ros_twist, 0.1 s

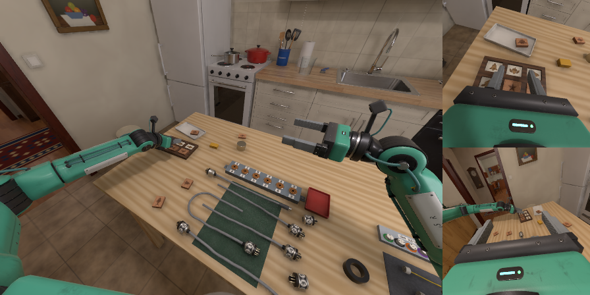R 524 -135 325, 44 89 -7, 89 -45 -8, 110. L 758 340 69, 80 -25 -54, -30 -95 0, 52. Camera 138 12 572, 76 10 -65, 13 -99 0

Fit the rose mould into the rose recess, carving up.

right_twist: {linear: {x: 0.000, y: 0.000, z: 0.000}, angular: {x: 0.00, y: 0.00, z: 0.00}}
right_gripper: {position: 0.110}
left_twist: {linear: {x: 0.187, y: -0.078, z: 0.074}, angular: {x: 0.00, y: 0.01, z: 0.29}}
left_gripper: {position: 0.052}
